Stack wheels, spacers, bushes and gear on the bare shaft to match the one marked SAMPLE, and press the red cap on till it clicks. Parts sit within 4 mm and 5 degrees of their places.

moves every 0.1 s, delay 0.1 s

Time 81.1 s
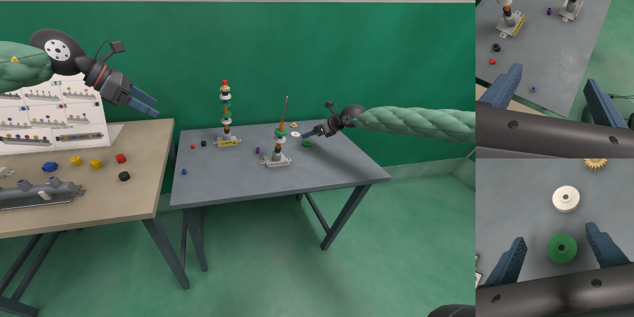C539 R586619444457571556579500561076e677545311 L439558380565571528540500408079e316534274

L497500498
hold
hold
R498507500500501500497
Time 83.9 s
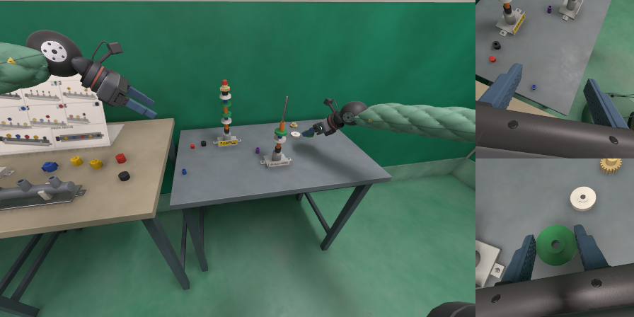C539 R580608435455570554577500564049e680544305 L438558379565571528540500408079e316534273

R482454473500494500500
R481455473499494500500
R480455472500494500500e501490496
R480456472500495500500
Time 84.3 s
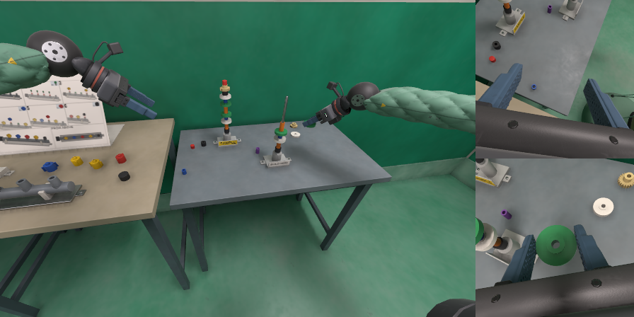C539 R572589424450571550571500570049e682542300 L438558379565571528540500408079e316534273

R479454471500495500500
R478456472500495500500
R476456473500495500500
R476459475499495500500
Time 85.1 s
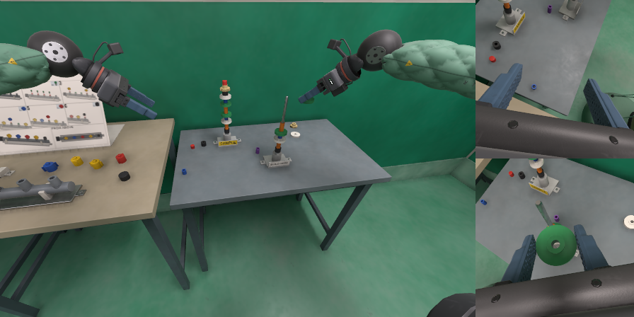C539 R555556404445571544563500578049e681534300 L438558380565571528540500408079e316534273

R494493498
hold
hold
hold
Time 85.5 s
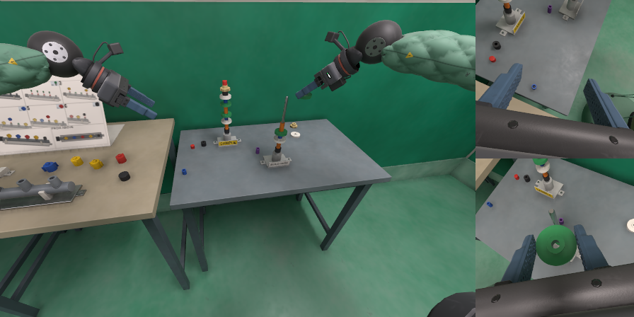C539 R553554404445571544563500578049e681533301 L438558379565571528540500408079e316534273

hold
hold
R500499499
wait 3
R496498501
R491498504
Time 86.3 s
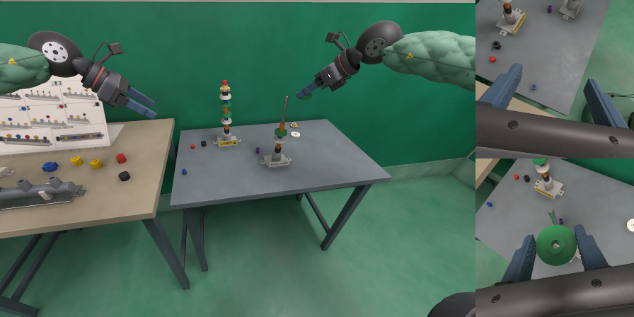C539 R552554404445571544563500578049e680533302 L438558379565571528540500408079e316534273

R485498509
R480499513
R479500514
R482500512
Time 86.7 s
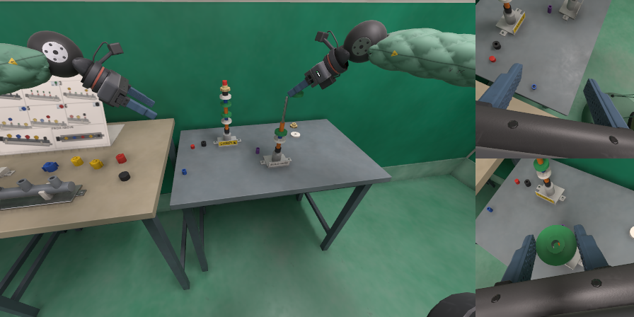C539 R545555410445571544563500578049e676529309 L438558380565571528540500408079e316534273

R487500508 L500498498
R492500504
hold
hold
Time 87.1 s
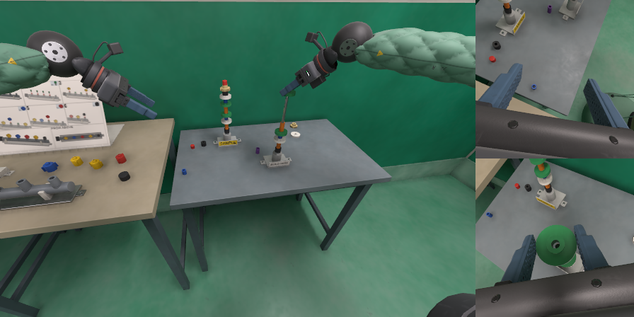C539 R541555412445571544563500578049e673527313 L438558379565571528540500408079e316534273

hold
R499499499
R499500499
R500501499
R500503499
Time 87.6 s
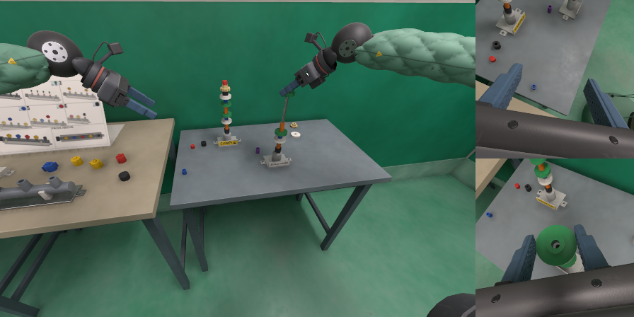C539 R541556412445571544563500578049e673527313 L438558379565571528540500408079e316534273

R500504499
R500504499
R499502499
hold
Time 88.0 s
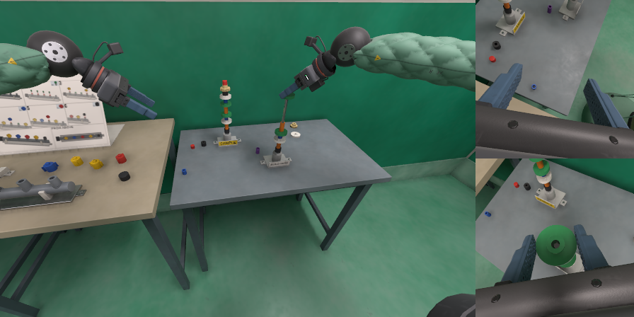C539 R541558413445571544563500578049e673528313 L438558379565571528540500408079e316534273

hold
hold
R500507498e498498503
R500518499
R500531499
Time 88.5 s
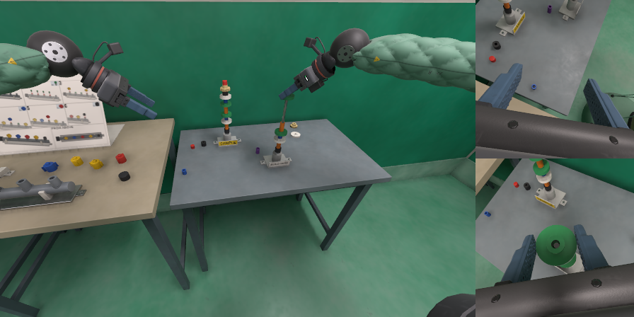C539 R541561412445571544563500578049e673528313 L438558379565571528540500408079e316534273

R500541499
R500541499
R500533498e497505506
R500520498e498503505
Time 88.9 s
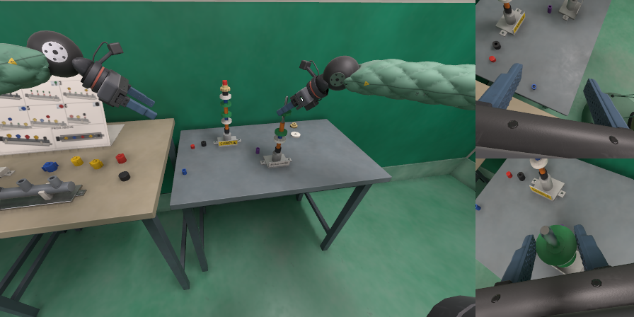C539 R541577413445571544563500578049e674533314 L438558379565571528540500408079e316534273

R500512498500500500512e496501506
Re496500506
R499500499
hold
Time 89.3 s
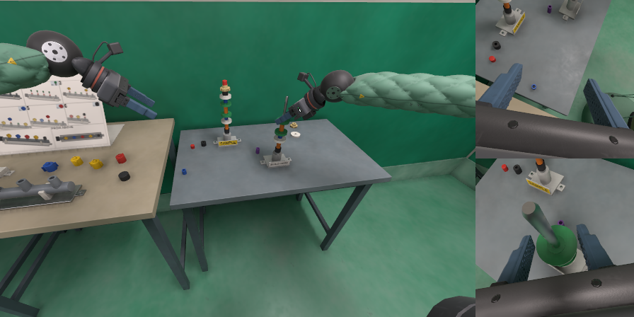C539 R541582412445571544563500578061e674533314 L438558379565571528540500408079e316534273

hold
R500498499
hold
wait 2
R505498493
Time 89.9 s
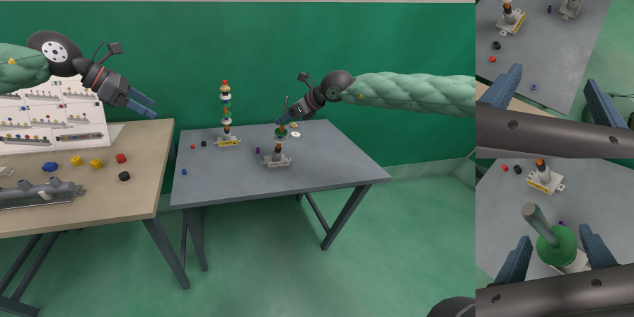C539 R541582412445571544563500578061e674533314 L438558379565571528540500408079e316534273

R512497486
R518494473
R519493461
R512494452500499500500
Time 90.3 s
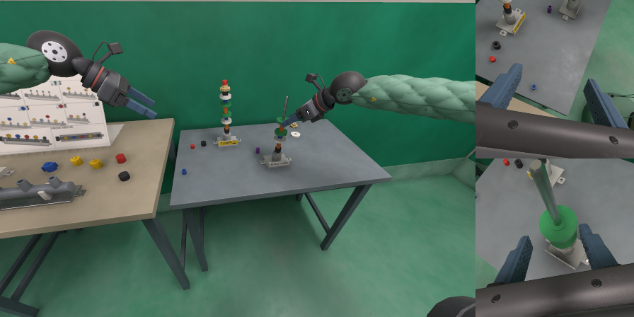C539 R548581402445571544563500578061e681539303 L438558379565571528540500408079e316534273

R499496449500498500500
R483499450500497500500e505502490
R471501455500496500496
R461504461500496500500
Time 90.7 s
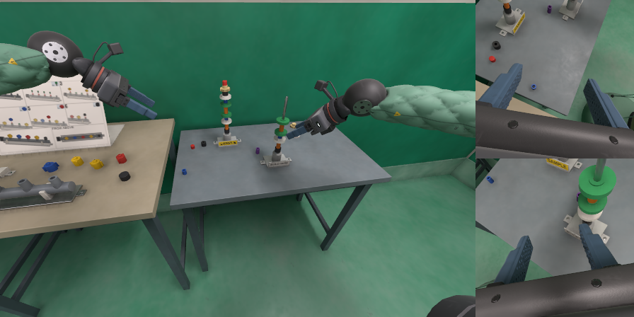C539 R543581382443570543560500580061e684542296 L438558380565571528540500408079e316534274

R457507468500496500493
R452509474500495500500e476478542
R450510481499495500497
R448511487499495500500
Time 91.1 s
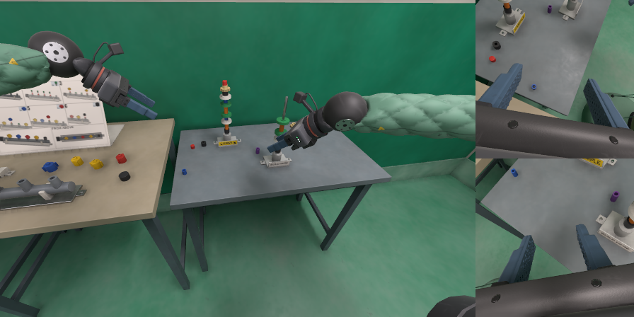C539 R523585371441571539555500584051e675534311 L438558380565571528540500408079e316534274

R448513492500496500497
R448515497501496500500e455487557
R449516501500496500497e452491555
R450517505500495500500e452495551
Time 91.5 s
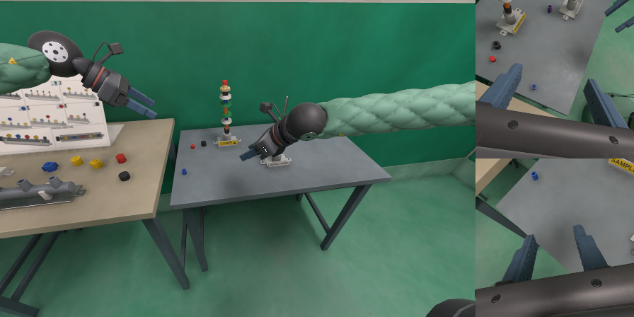C539 R501592369439571535549500587045e657528335 L438558379565571528540500408079e316534273

R451517509500495501500e450502547
R452517512500496501500e450505544
R453518515500496500500e452505540
R456519517501496500500e452508535
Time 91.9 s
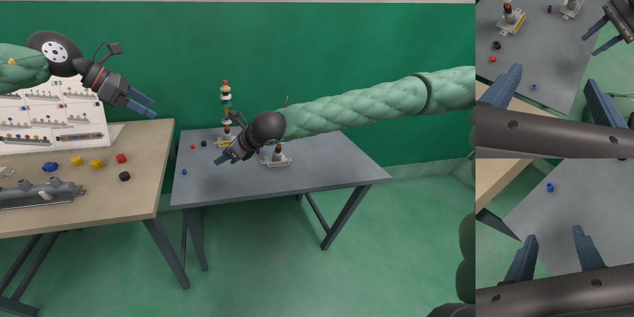C539 R480600374437571530543500590045e637529353 L438558379565571528540500408079e316534273

R457520520501496500500e453511532
R457520521500497501500e454511529
R459521522500497501500e454512526
R459521523501497500500e455513524
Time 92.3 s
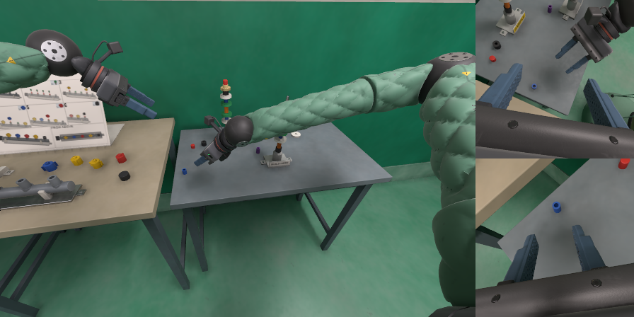C539 R462609383435571527539501592045e618532365 L438558379565571528540500408079e317534273

R461521523501498500500e454515522
R466519518e459515518
R473515513e468513513
R481510507
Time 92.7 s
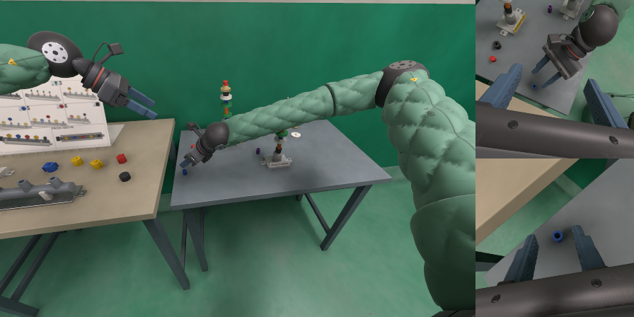C539 R446619391435571526537500593045e602538372 L439558379565571528540500408079e317534273

R488506502
hold
R500499499
hold
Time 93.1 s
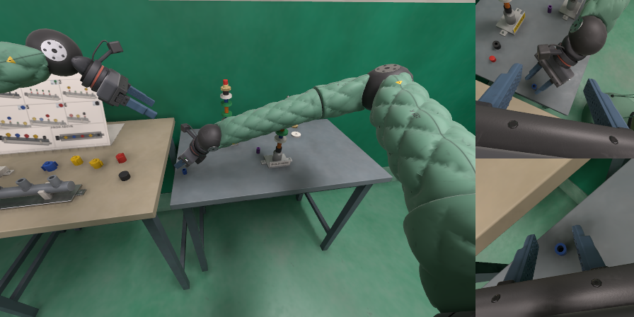C539 R443620392434571526537500593045e598539373 L439558379565571528540500408079e317534273

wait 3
R502498500
R503499500
hold
hold
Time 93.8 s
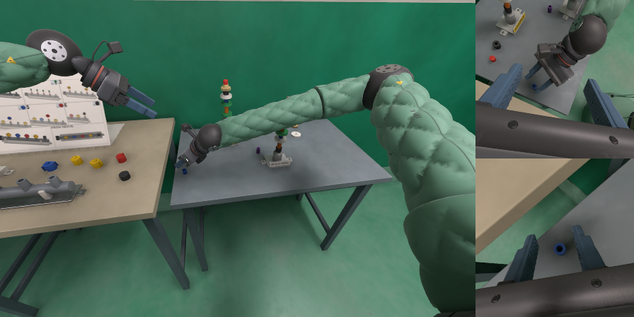C539 R443620392435571526537500593045e599540373 L439558379565571528540500408079e317534273

hold
R501506499500500500496
R500515499500500500491
R500522499e495518503
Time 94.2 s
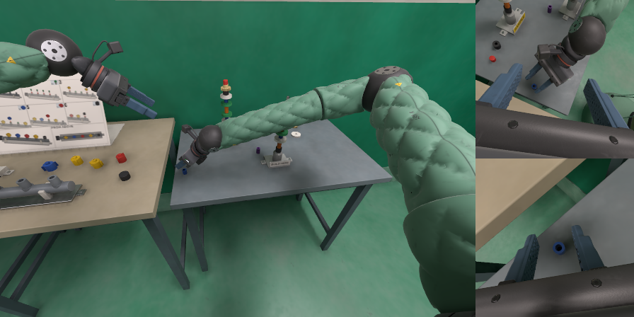C539 R443623392435571526537500593036e598543373 L439558379565571528540500408079e317534273

R501522499e494517503 Le502501505
R501517499e495515503
R501509499e496510502 Le501499504
R502506498e496507501
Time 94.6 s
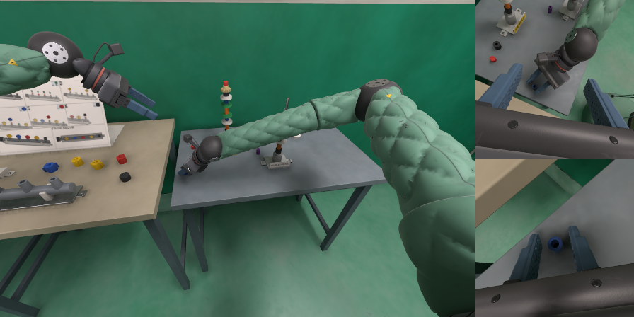C539 R443633392434571526537500593036e598550374 L439559379565571528540500408079e317534273

hold
R500496500
R501498499500500500471
R501499499
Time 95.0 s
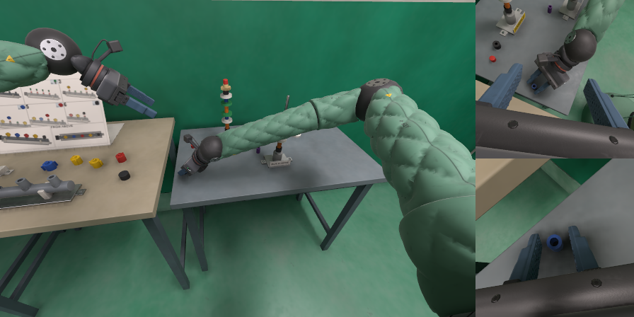C539 R443631392435571526537500593036e598548374 L439557379565571528540500408079e317534273

hold
hold
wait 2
R504492500
R509482500
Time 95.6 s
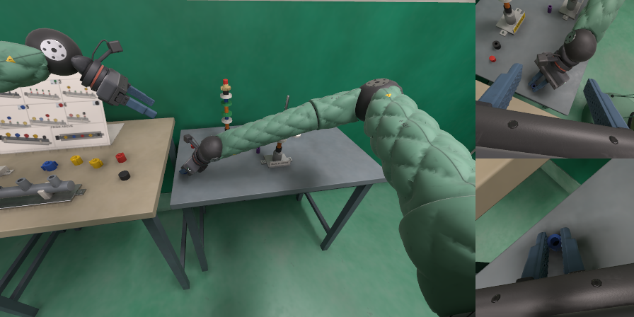C539 R443631392435571526537500593017e598548374 L439557379565571528540500408079e317534273

R518470502e515475494
R526461503e522465490
R533457506500502500500e526465487
R535458506500503500500e528469485
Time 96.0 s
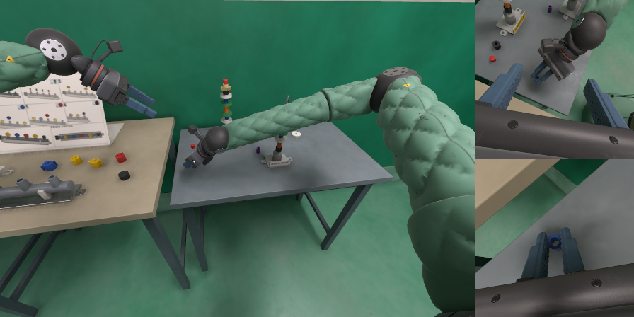C539 R452618393434571527537500593017e609535369 L439557379565571528540500408079e317533272

R537459507500504500500e531471482
R538460507499504500500e531474480
R538461506499504500500e530478479
R540461507500504500500e532479477
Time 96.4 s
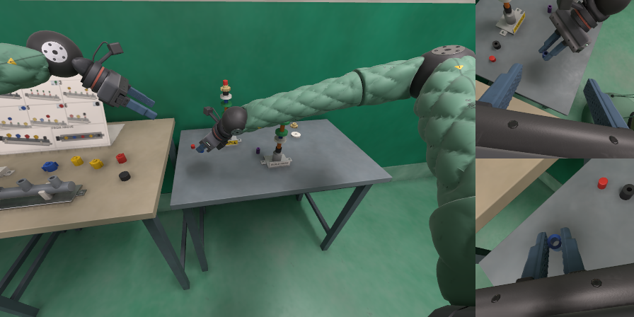C539 R467602397436571530543500590017e624524360 L439558379565571528540500408079e317534273

R541462507500505500500e532483476
R541463507500505500500e532487475
R542464508500505500500e532490474
R543465508500505500500e532492473
